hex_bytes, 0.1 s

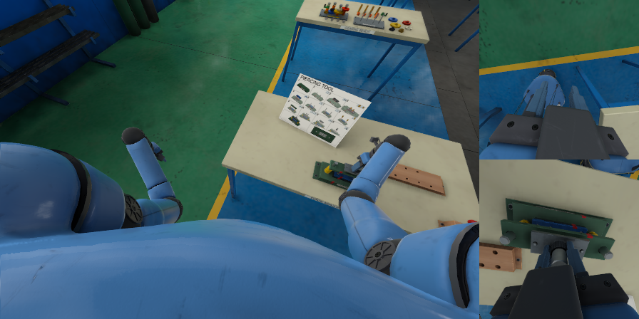R 601 736 340, 0 100 -1, -100 0 1, 31. L -413 731 371, 0 100 0, 65 0 76, 44. Base. Camera 875, 0 88 47, 100 0 0

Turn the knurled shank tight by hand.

7FF8048007FF7FF80BC7480080080080080080087C800800800
